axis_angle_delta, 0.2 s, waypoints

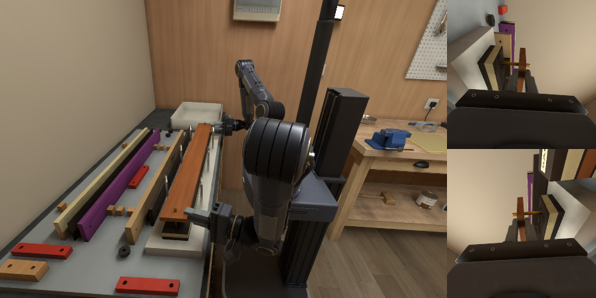R 349 -336 135, 97 26 0, 0 0 -100, 14. L 351 336 136, 96 -27 0, 0 0 100, 14. Base. Camera 255 778 590, 2 -88 -47, -100 -4 4

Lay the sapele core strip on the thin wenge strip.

right position: 0.2 0.0 -2.8; rotation: -0.22 0.98 0.01 1.8; gripper: 2.3
left position: 0.2 0.0 -2.8; rotation: -0.21 0.98 0.00 1.8; gripper: 2.3
base: 0.0 0.0 0.0
